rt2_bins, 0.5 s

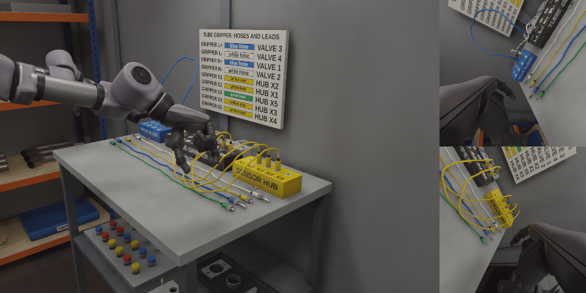R 303 -327 1023, 0 -50 -86, 100 -6 4, 46, tips 15 5 123, 24 88 125, 5 44 74, -11 40 66, -27 38 59. L 309 330 1024, 0 50 -86, -100 -6 -3, 46, tips 15 -5 123, 24 -88 124, 5 -44 74, -11 -40 66, -27 -38 60. Base. Camera -148 -904 1309, 62 71 -32, 76 -66 1

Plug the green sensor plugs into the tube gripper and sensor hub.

0 128 119 95 70 133 124 132 128 128 128 128 128 128 128 128 128 128 128 128 128 128 128 128 141 96 187 132 131 131 128 128 128 128 128 128 128 128 128 128 128 128 128 128 128 128 128 128
